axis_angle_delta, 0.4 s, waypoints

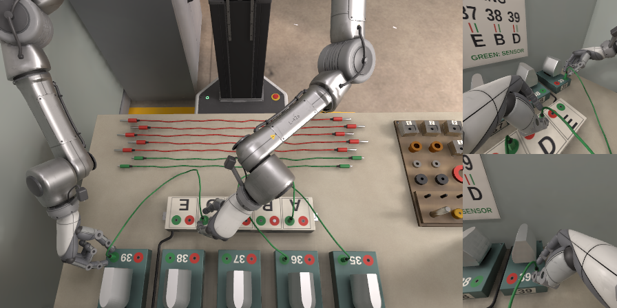R 831 -335 82, 20 54 -82, 94 -35 0, 8, tips 16 33 135, 17 69 136, 7 47 77, -11 44 69. L 738 -93 96, -21 -54 -82, -93 37 0, 9, tips 16 -33 134, 16 -68 135, 7 -48 76, -11 -44 70. Base. Camera 888 8 844, -40 -4 -92, -1 100 -4

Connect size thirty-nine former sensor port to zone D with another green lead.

right position: 0.1 0.2 -0.1; gripper: 0.0; thumb: 0.2 0.9 0.0; index: 0.1 -1.0 0.0; middle: 0.0 0.0 0.4; ring: 0.0 -0.1 0.2
left position: 0.2 0.1 -0.1; gripper: 0.1; thumb: 0.1 -0.5 0.0; index: 0.1 0.7 0.0; middle: 0.0 0.1 0.4; ring: 0.0 0.0 0.1
base: 0.0 0.0 0.0
